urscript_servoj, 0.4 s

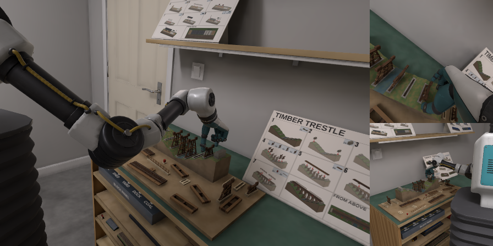R joints 19 46 84 32 -69 21, 504 -555 120, 1 1 -100, 91 -42 0, 42, tips 15 7 124, 14 86 125, 6 44 74, -10 40 64, -22 39 59. Torso joints 410. Base. Camera -255 -702 462, 90 30 -32, 35 -93 9
servoj([0.3242, 0.8008, 1.4652, 0.5631, -1.2001, 0.3702])
rq_move(142)
set_thumb([0.015, 0.007, 0.124])
set_index([0.014, 0.086, 0.125])
set_middle([0.006, 0.044, 0.074])
set_ring([-0.010, 0.040, 0.064])
set_little([-0.022, 0.039, 0.059])
set_torso([0.410])
set_base([0.000, 0.000, 0.0000])

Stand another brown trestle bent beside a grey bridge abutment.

servoj([0.3305, 0.8791, 1.4892, 0.6327, -1.2315, 0.3863])
rq_move(134)
set_thumb([0.015, 0.005, 0.124])
set_index([0.014, 0.088, 0.125])
set_ring([-0.010, 0.040, 0.066])
